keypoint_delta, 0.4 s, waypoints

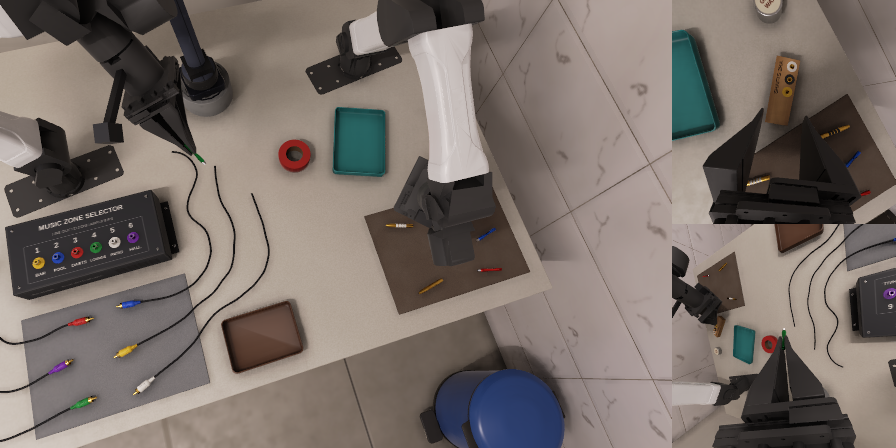R -167 606 306, 47 83 -30, -87 38 -32, 4. L 245 764 352, 17 89 42, 90 3 -43, 52. Camera 811, 7 95 31, 100 -7 0

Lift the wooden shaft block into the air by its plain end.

R494497505493502492500497494 L500500500500501500500501500
